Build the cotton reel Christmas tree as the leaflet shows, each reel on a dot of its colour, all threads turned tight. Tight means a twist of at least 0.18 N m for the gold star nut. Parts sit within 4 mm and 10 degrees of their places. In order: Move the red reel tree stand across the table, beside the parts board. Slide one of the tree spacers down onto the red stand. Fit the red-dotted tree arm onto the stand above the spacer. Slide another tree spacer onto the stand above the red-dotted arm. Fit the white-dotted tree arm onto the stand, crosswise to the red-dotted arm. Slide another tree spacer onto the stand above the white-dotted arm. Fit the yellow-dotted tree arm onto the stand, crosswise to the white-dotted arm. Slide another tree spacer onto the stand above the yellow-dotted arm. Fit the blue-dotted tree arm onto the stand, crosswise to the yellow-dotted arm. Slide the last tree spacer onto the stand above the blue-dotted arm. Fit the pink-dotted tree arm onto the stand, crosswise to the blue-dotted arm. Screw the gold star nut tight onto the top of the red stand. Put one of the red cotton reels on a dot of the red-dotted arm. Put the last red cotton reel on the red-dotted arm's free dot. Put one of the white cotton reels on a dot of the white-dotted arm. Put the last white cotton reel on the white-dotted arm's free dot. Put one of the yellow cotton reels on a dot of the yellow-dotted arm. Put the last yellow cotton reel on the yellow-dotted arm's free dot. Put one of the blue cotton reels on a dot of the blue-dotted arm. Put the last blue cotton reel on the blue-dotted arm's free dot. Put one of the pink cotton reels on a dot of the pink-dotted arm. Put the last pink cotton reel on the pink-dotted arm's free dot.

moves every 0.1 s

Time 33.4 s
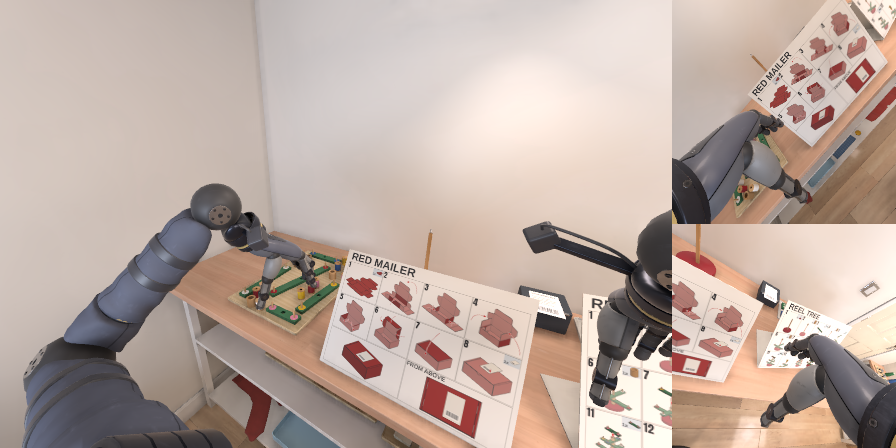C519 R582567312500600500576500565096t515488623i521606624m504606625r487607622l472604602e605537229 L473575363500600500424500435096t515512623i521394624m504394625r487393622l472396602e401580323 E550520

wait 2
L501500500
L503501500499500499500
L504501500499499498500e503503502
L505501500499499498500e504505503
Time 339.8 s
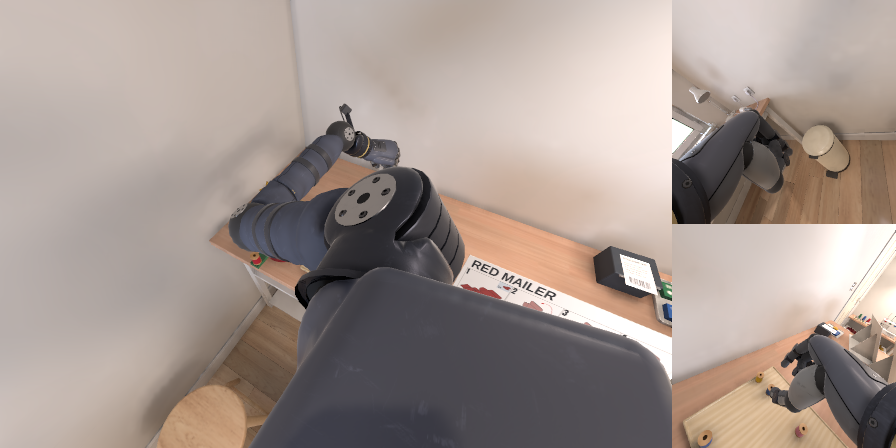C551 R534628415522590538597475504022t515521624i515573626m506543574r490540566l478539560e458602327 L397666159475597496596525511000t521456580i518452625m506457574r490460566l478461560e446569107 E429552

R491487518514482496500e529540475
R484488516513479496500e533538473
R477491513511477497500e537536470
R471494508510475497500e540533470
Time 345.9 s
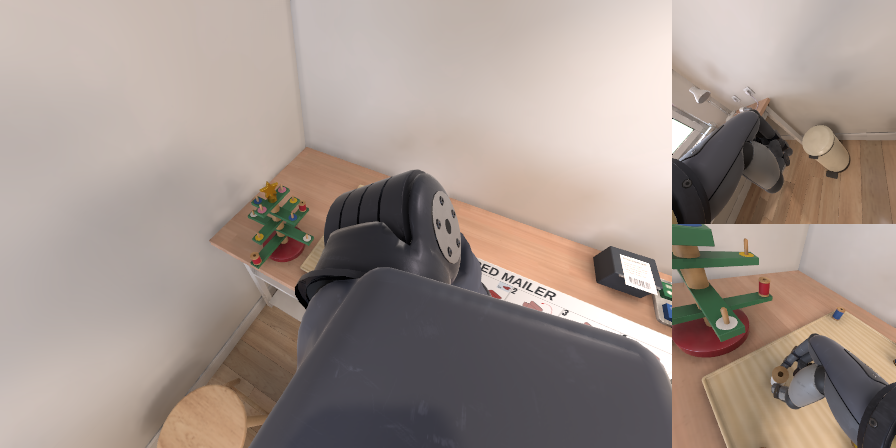C551 R496686369458591496492500600010t515528624i516563625m506544568r490540561l479539555e559616283 L397666159475597496596526512000t521456580i518452625m506457574r490460566l478461560e446569107 E429552

Rm500500497r500500497l500500498
hold
Rm500500497r500501497l500501498
hold
R500495500m500500497l500501498
R500486500
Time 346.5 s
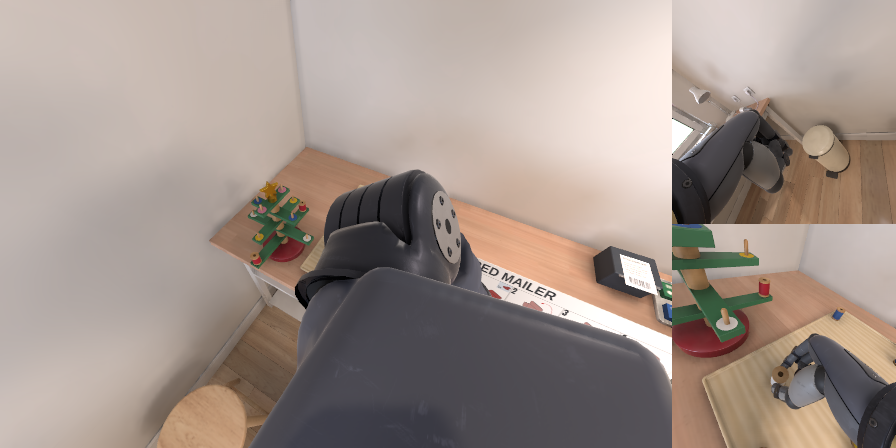C551 R496685369458591497492500600010t515528624i516563625m506544564r490541557l479540552e559616283 L397666159475597496596526512000t521456580i518452625m506457574r490460566l478461560e446569107 E429552

R499473499m500501498r499501499l500501499
R497459499
R493449500500500501500e511491501
R488444500r500502499e516487511
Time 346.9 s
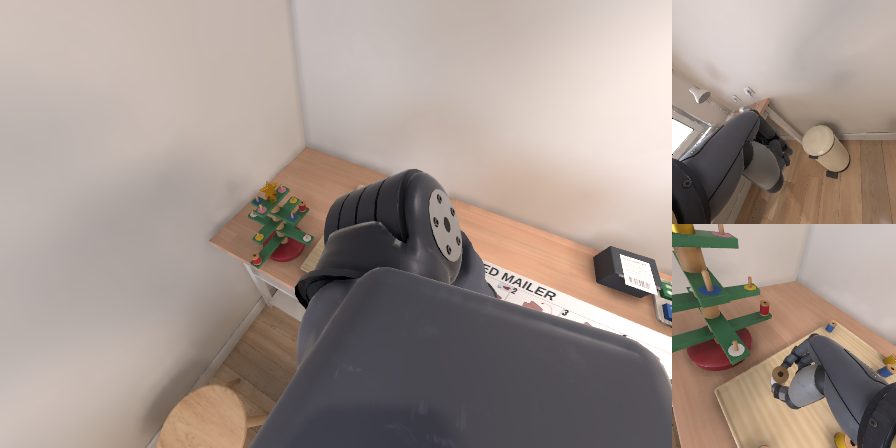C551 R494668369458591497492500600011t515528624i516563625m506545563r490541556l478541551e563613282 L397666159475597496596526512000t521456580i518452625m506457574r490460566l478461560e446569107 E429552

R484449500e511491516
R479460501e506496521
R474474502e499502524
R468488502e487511521
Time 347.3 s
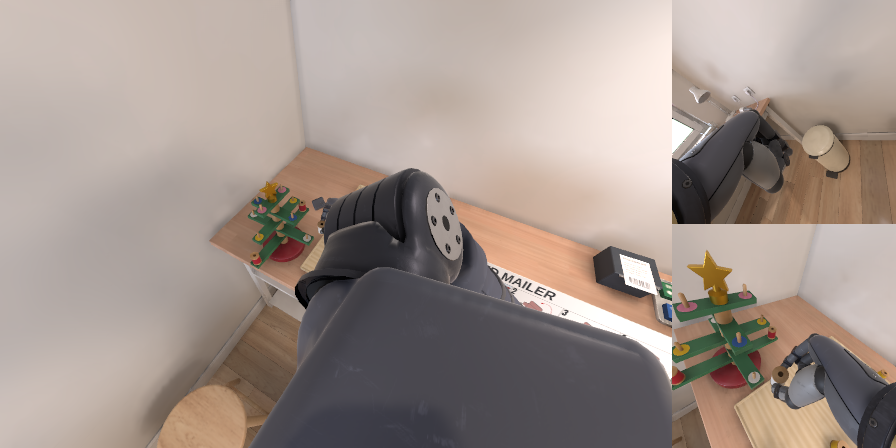C551 R485650369458591497492500600011t515528624i516563625m506545563r490543556l478541551e565611290 L397666159475597496596526511000t521456580i518452625m506457574r490460566l478461560e446570107 E429552

R469501501
R475510501
R485510500
R494505500
